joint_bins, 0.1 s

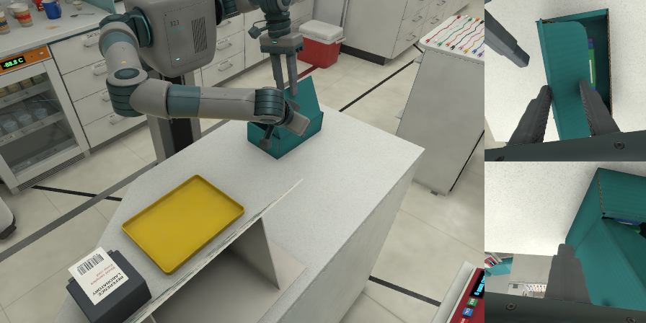R joints 93 26 -93 70 -45 68 -61, 700 -11 106, -15 71 -69, -99 -13 9, 0. L joints 114 20 -97 104 98 -85 -5, 599 30 175, 25 1 -97, -97 -4 -25, 43. Torso joints 636. Base. Camera 1212 -675 718, -57 48 -67, 66 75 -2

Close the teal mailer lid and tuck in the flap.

125 126 127 131 125 122 130 0 129 128 125 139 116 129 138 85 128 128 128 128
